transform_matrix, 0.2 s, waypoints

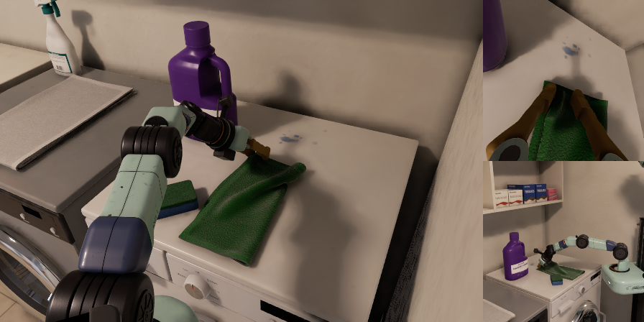R 489 -311 34, 23 -69 -69, -76 -57 31, 27. Camera -193 -84 567, 76 -21 -61, -30 -95 -4
matrix: 0.604 -0.763 0.230 0.489 -0.451 -0.566 -0.690 -0.311 0.657 0.313 -0.686 0.034; gripper: 0.027

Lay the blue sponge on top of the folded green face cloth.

matrix: 0.604 -0.763 0.230 0.495 -0.451 -0.565 -0.690 -0.305 0.657 0.313 -0.686 0.043; gripper: 0.029
